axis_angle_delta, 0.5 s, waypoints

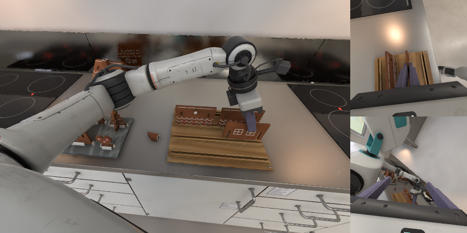R 234 -238 414, 36 93 -7, 88 -32 35, 128. L 541 -56 95, 15 -41 -90, -94 -35 0, 7. Base. Head 25 44. Camera 144 35 454, 64 31 -70, 43 -90 0

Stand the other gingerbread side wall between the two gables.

right position: 0.0 0.0 -0.1
left position: -1.8 5.3 4.6; rotation: 0.02 -0.02 1.00 8.9; gripper: 0.8
base: -0.1 0.0 0.0
head: -0.1 -0.1
